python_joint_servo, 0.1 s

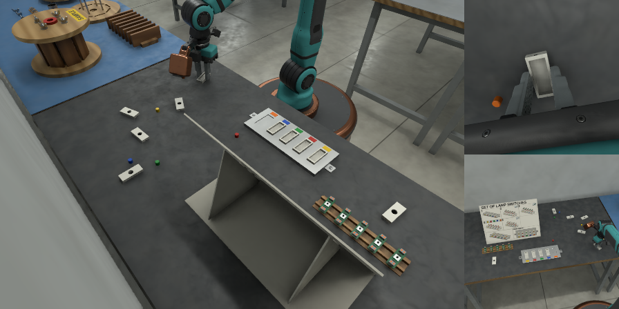R joints 0 -6 121 0 65 -31, 560 -1 16, 0 0 -100, -51 86 0, 25. Base. Camera 987 883 636, -35 -57 -74, -84 54 -1
arm.servo_j([0.001, -0.104, 2.119, -0.001, 1.127, -0.535])
arm.gripper.move(0.025)
base.move(0.000, 0.000, 0.000)

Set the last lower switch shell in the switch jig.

arm.servo_j([-0.001, -0.112, 2.105, -0.001, 1.148, -0.533])
arm.gripper.move(0.017)
